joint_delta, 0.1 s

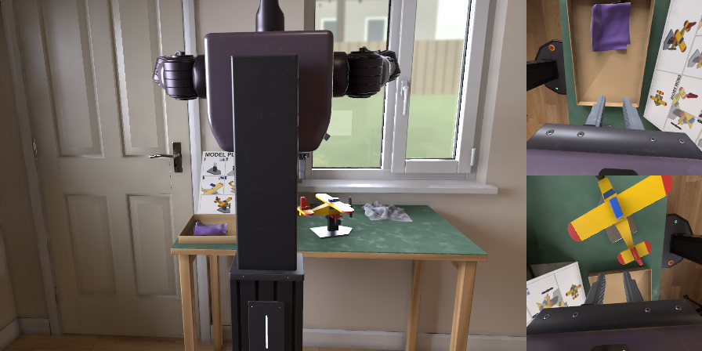R joints 99 27 -112 100 -71 4 73, 462 -93 223, 0 0 -100, -100 0 0, 30. L joints 98 29 -111 101 -72 3 72, 462 107 223, 0 0 -100, 100 0 0, 30. Torso joints 843. Base. Camera -883 -52 514, 97 8 -21, 8 -100 -1

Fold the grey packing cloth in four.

R500501500499501500498500 L500498500498500500500500 B505443500
